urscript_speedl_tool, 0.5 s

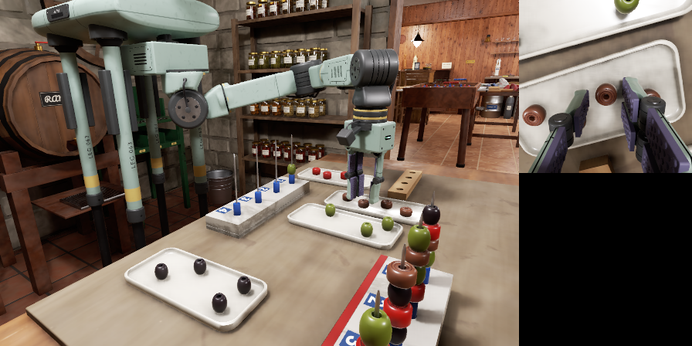R 212 241 634, 0 100 0, -60 0 80, 33. Base. Camera 291, -1 29 96, 100 3 0

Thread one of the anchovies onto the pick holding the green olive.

speedl(in_tool([0.000, -0.001, 0.023, 0.00, 0.00, 0.00]), a=5)
rq_move(186)
set_base([0.000, 0.000, 0.000])
